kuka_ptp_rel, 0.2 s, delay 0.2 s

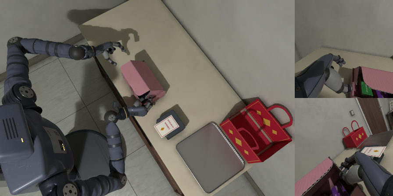R joints 31 9 -61 103 -44 -80 142, 588 19 903, 83 47 -30, 52 -84 14, 2, tips 15 37 124, 24 55 126, 5 52 126, -10 43 56, -22 42 51. L joints 30 75 -35 125 32 -46 102, 558 284 962, 47 -53 -70, -85 -50 -18, 70, tips 15 -4 125, 24 -89 126, 7 -89 125, -10 -40 66, -21 -39 59. Torso joints 627. Base. Camera 386 -314 2054, 16 27 -95, 86 -50 0

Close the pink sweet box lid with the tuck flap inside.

R: PTP_REL {A1 -0.02, A2 0.05, A3 0.01, A4 0.05, A5 0.00, A6 0.01, A7 0.01}
R: GRIP(0.3)
L: PTP_REL {A1 10.70, A2 -9.80, A3 -2.70, A4 -5.59, A5 6.51, A6 -13.93, A7 -12.91}
